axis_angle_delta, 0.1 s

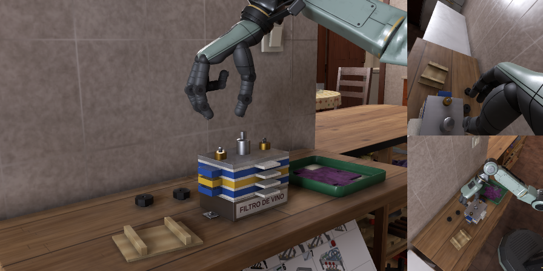R 485 424 188, 0 0 -100, 12 99 0, 41, tips 20 26 148, 31 86 150, 8 86 150, -14 48 80. Camera -241 657 286, 95 -25 -19, -26 -96 -3

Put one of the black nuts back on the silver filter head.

position: 2.5 3.3 -2.2; rotation: 0.00 0.00 1.00 3.5; gripper: 4.2; thumb: 0.0 0.0 0.0; index: -0.1 0.1 0.0; middle: 0.0 0.0 0.0; ring: 0.0 0.0 0.0
